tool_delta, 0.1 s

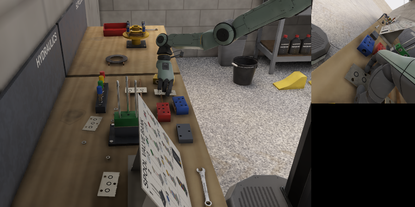R 54 728 1365, -12 99 1, 10 2 -99, 26, tips 21 25 131, 22 89 132, 8 52 80, -13 50 71. Base. Camera 733, 0 50 87, 100 -1 0

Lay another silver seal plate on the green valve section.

R501500497499500500485t501501501i500496499m500501502r500500502 B500500500
